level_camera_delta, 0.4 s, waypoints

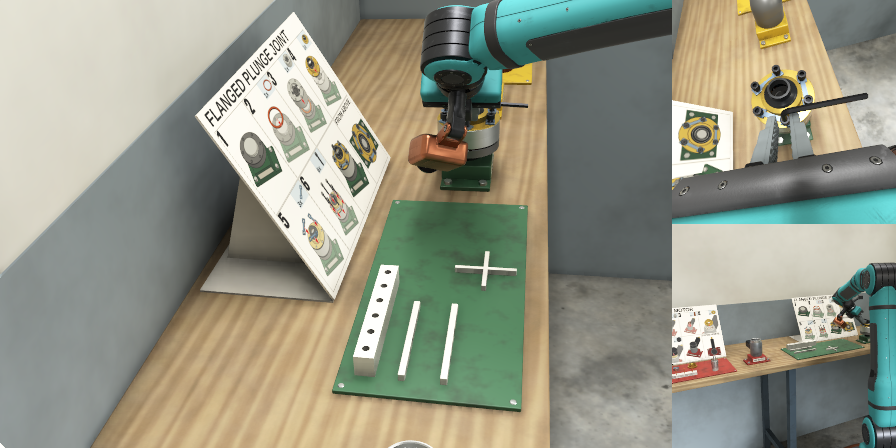R 162 492 1128, 16 71 69, 97 0 -22, 15. Camera 1427, -4 51 86, 100 8 0

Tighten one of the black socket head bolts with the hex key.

R496496483500500500500
